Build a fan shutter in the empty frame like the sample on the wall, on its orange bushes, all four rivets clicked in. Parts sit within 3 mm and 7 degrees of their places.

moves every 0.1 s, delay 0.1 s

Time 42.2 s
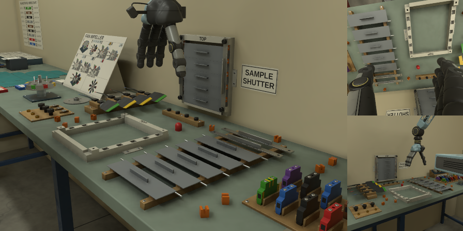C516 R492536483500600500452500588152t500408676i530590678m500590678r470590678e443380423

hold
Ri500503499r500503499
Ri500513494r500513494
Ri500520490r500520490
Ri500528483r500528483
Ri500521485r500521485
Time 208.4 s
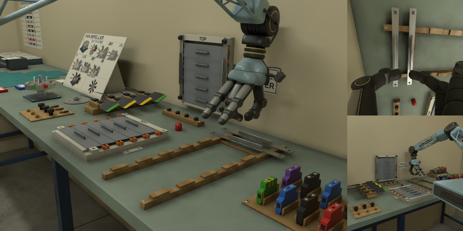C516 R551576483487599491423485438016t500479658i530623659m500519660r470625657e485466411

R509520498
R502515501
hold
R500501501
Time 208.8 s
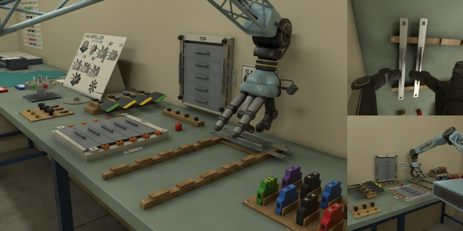C516 R557584481488599491423485438016t500479658i530623659m500519660r470625657e488474412

hold
hold
hold
hold
R499505500
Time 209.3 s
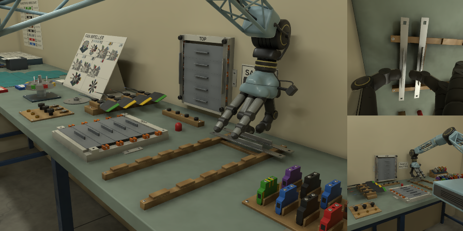C516 R557584482489599491423486438016t500479658i530623659m500519660r470625657e488474412

R499510501i500502498m500498500
R499512501t500504500m500495500
R499510501
R499506500t500505500m500495500
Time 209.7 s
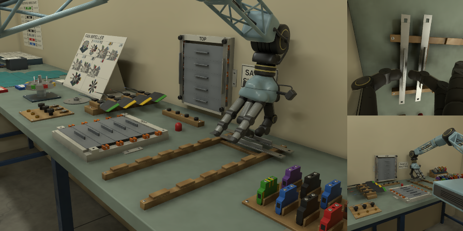C516 R557588482489599491423486438011t500481658i530622659m500516660r470625657e489475412

Rt500504500m500495500
Rt500503500m500495500
Rt500503500m500495500
Rt500504500m500499500
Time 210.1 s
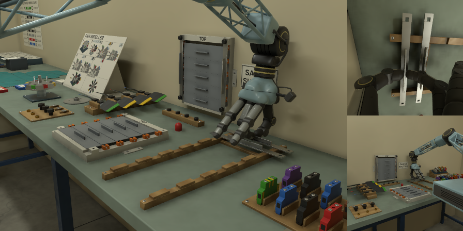C516 R557588482489599491423486438001t500485658i530622659m500510660r470625657e489476412

Rt500504500
Rt500500499i500502498m500497498
Rt500501498i500500499m500493496r500497502
Rt500502498i500496504m500490495r500493506
Rt500503498i500493506r500493506
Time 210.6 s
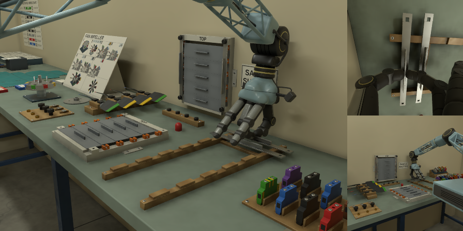C516 R557588482489599491423486438000t500486657i530621660m500510660r470624658e489476412

Ri500493506r500492506
Ri500493505r500492506
R500499500i500494504m500494497r500492506
R500493500r500492505
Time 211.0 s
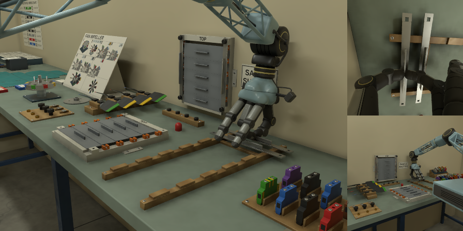C516 R557588482489599491423486438000t500486657i530610669m500509659r470613666e489476412

R498485501500501500500t500502499m500495498r500492505
R492473503500505500500i500503498r500493504
R483466506500509500500r500493504
R467471511500517500500i500505497m500496498r500495502
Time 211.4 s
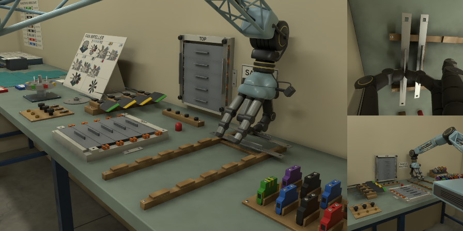C516 R555583482488599491421486440000t500486657i530605672m500509660r470605671e488472412

R453482515499524501500
R443491517499529501500i500505497
R440493519500530501500e481464497
R438494519500531501500i500502498r500501500e480465499
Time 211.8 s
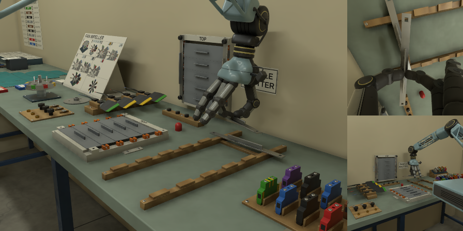C516 R538575488487599494407485466000t500486657i530609670m500509660r470600674e481457411

R439495519500530501500
R439496520500529501500i500503498r500501499
R438496520500528501500
R437497520501526501500
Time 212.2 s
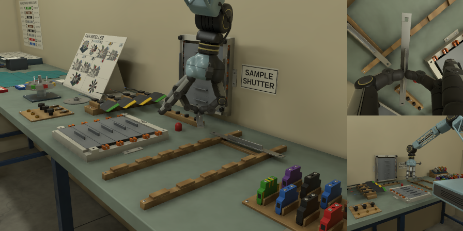C516 R513573496486599500401486508000t500486657i530606671m500509660r470601673e472443412

R436499520501524501500
R435500520500522501500
R436501520500521501500
R436502521500519500500
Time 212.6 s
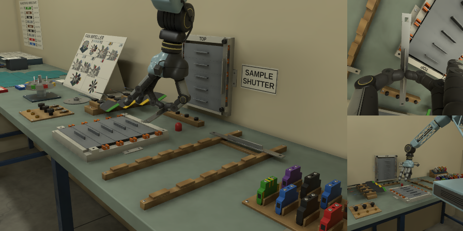C516 R488573503486599506410485541000t500486657i530611668m500509660r470601673e460430419

R435503520500517500500
R434503520500515501500
R435504520500514501500
R438504519500513501500t500502499i500501499r500501500
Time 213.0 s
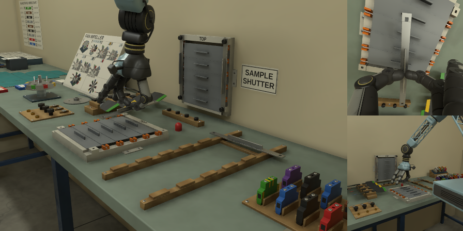C516 R461574512489599509423486563000t500486657i530611668m500509660r470601673e447421430

R442505518500512500500
R454509514500510500500
R467513510501507500500
R481518506501504501500
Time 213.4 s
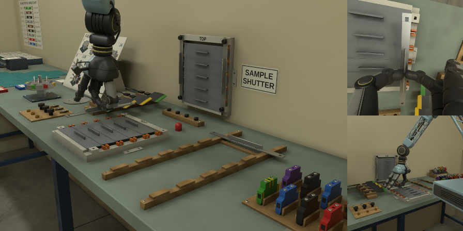C516 R438576519490599510436486575000t500486657i530609670m500509660r470602672e435416441

R492518502
R498513500
R500506500
R500501500
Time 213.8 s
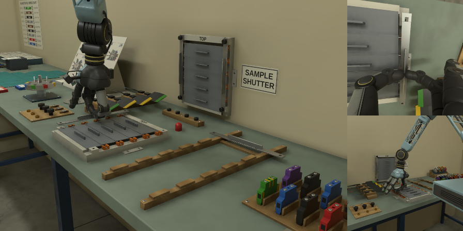C516 R433583520490599511439485577000t500486657i530608670m500509660r470602673e435419447

hold
hold
hold
hold
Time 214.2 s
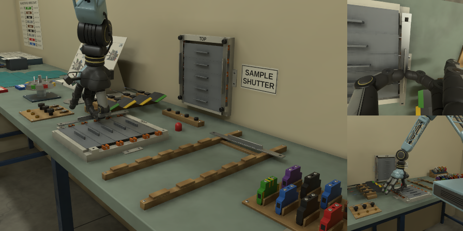C516 R433584520490599512438485577000t500486657i530608670m500509660r470602673e435419448

R499501498
R499502496
R499502497
hold
R500501500
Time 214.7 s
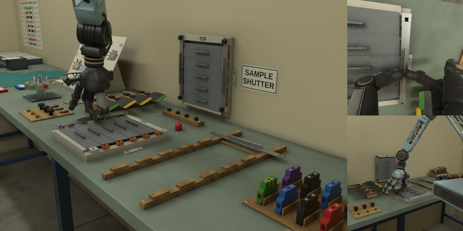C516 R433584519490599512438485577000t500486657i530608670m500509660r470602673e435419448

R500502500
R500502500
R500502500
hold
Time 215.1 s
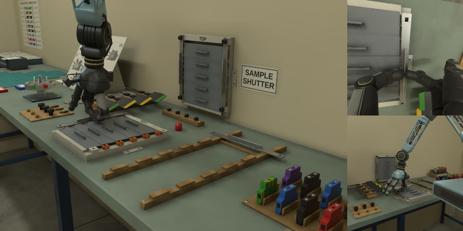C516 R433585519490599512438485577000t500486657i530608670m500509660r470602673e436420448

hold
hold
R500500500500499500500
hold
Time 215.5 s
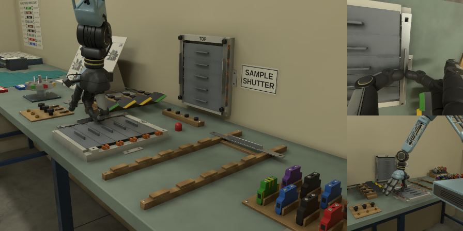C516 R433585519490599511438485577000t500486657i530608670m500509660r470602673e436420448

R501499500
R501498500
hold
hold
